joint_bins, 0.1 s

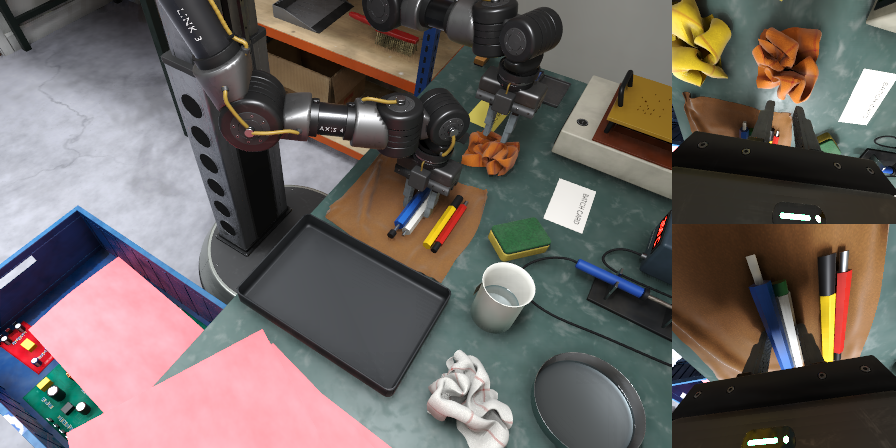R joints 14 -5 -34 76 -17 -94 -38, 431 -43 20, 0 -11 -99, 100 0 0, 36. L joints 15 -6 -11 90 -10 -107 -69, 495 141 109, 0 0 -100, 100 -1 0, 27. Torso joints 865. Base. Camera 637 -634 741, -35 51 -79, 83 56 0

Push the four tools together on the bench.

128 128 128 127 128 129 128 76 128 128 128 128 128 128 128 63 128 128 128 128
